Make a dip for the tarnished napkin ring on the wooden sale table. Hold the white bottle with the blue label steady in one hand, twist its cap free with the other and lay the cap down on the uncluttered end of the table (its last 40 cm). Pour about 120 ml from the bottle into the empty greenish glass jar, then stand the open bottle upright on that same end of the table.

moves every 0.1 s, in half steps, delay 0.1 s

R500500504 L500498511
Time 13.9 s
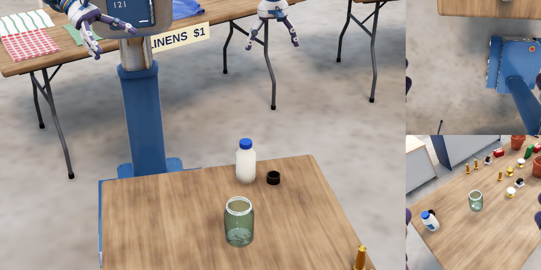C533 R436648598574549454446502416126t500425646i512574647m488574647e382578701 L546680654501600502401501486126t500575645i512426647m488426647e541599736

R500502504 L504500514503498501500
R501512506e503532453 L503512512e477502442
R501526506e503550453 L502528510e476518445
R500540504e503562453 L502542510e479532446
R499550503e505564447 L502552510e480536445
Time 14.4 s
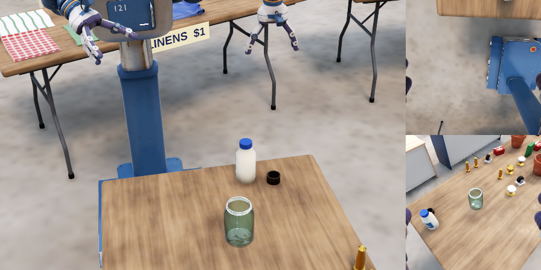C533 R435654598574549454446502416126t500425646i512574647m488574647e382584700 L547685654501600503401501485126t500575645i512426647m488426647e541604736

R500550504e505564447 L500552511e481534447
R502548504e506562449 L500546511e479532448
R501544506e505562452 L500542511e479532448
R501538506e504560455 L502538510e478530449
R500538504e504560455 L502540510e478532451
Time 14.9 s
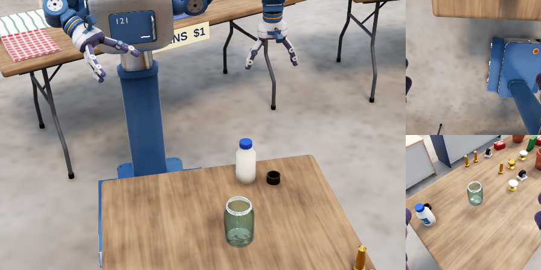C533 R436667598574549454446502416126t500425646i512574647m488574647e382595700 L547698654501600503401501485126t500575645i512426647m488426647e541616736

R500542504e504560455 L500542511e480532450
R500542504e504560455 L500542511e478532451
R500540504e502560455 L502538510e478530451
R500530504e502558460 L501530508e476526451
R500516504e503546462 L500516509e475516452
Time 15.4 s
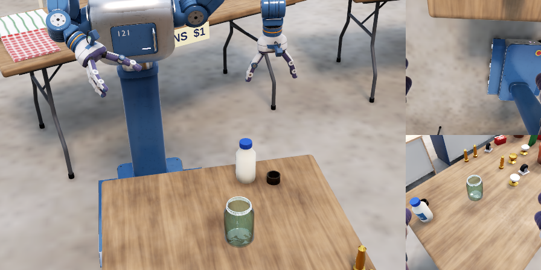C533 R436677598574549454446502416126t500425646i512574647m488574647e382607700 L547709654501600503401501485126t500575645i512426647m488426647e541627736

hold
L500498511
hold
hold
hold
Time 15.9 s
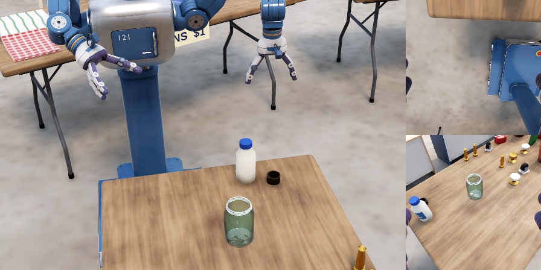C533 R436678598574549454446502416126t500425646i512574647m488574647e381608700 L547709655501600503401501485126t500575645i512426647m488426647e540628736

L514504503498500501500t500488500i500512500m500512500
L533508494496500502500
L552514484495502502500t500489499i500511499m500511499
L568520475493502503500t500493499i500510499m500510499
L581524466491504504500t500494500i500511500m500511500
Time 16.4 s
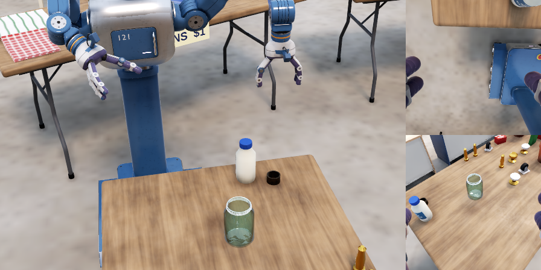C533 R435678598574549454446502416126t500425646i512574647m488574647e381608700 L556712650499600500401499487102t500561645i512441646m488441646e543632732

L592530460488506503500t500494500i500506500m500506500
L594536456484508503500t500494500i500504500m500504500
L591540458478510505500t500501500i500504500m500504500
L584544459473512508500t500492501i500511500m500511500
L573548463469514509500t500498500i500501500m500501500
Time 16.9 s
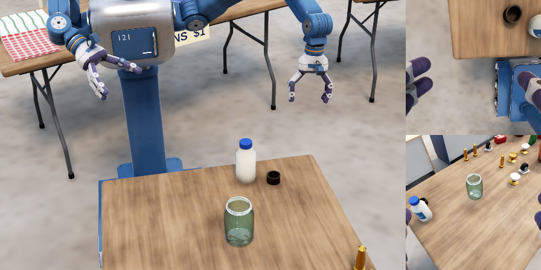C533 R435678598574549454446502416126t500425646i512574647m488574647e381608700 L579722636492598485401491496086t500555646i512452646m488452646e548643720

L556550469466514508500t500498499i500497500m500497500
L536548478465514509500t500501499
L517544488465516509500
L503542497463516510500
L490540502464516512500
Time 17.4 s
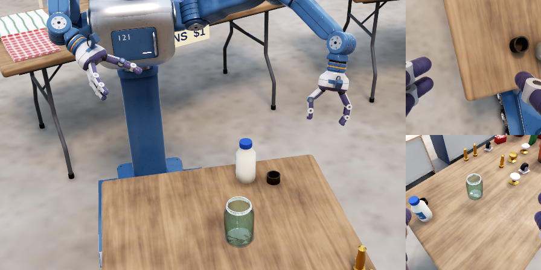C533 R435678598574549454446502416126t500425646i512574647m488574647e381608700 L588735628478588459403483515086t500552645i512449646m488449646e553656717

L481538506465516511500
L470538511465516511500
L463536514465514511500
L458532518466514513500
L451532522466516513500
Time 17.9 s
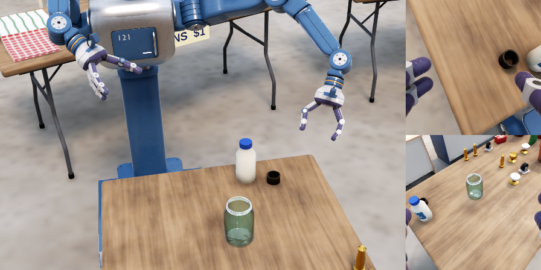C533 R435678598574549454446502416126t500425646i512574647m488574647e381608700 L580746627462569438408481535086t500552645i512449646m488449646e558665723

L445532524466516513500
L441530524465516511500
L434530524465516511500
L432528523465516511500
L430530524466516513500
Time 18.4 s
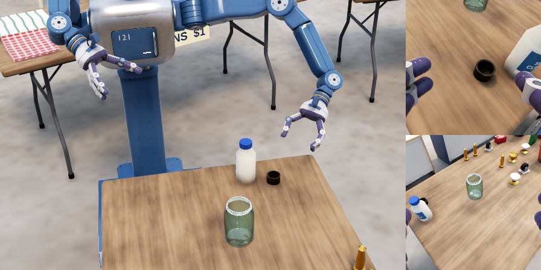C533 R436678598574549454446502416126t500425646i512574647m488574647e381608700 L564755630446543428417485554086t500552645i512449646m488449646e560673722

L429528522468516512500
L426528521465516511500
L423528519465516511500
L428528514467516510500
L436524508473514508500
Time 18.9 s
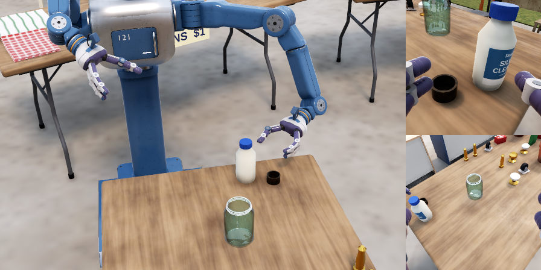C533 R435678598574549454446502416126t500425646i512574647m488574647e382608700 L545763633432515428427496568086t500552645i512449646m488449646e555683706

L451518504481510506500
L470510500
L486502502
L495498504500500500500
hold
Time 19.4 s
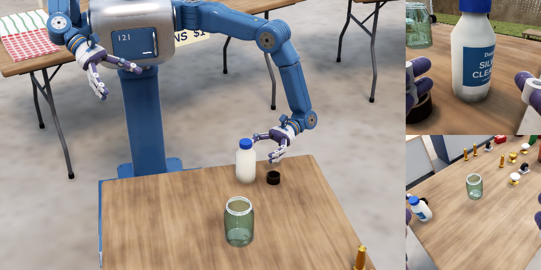C533 R435678598574549454446502416126t500425646i512574647m488574647e382608700 L537766633428506430430500572086t500552645i512449646m488449646e551689699

hold
hold
hold
L502494505
L503492507
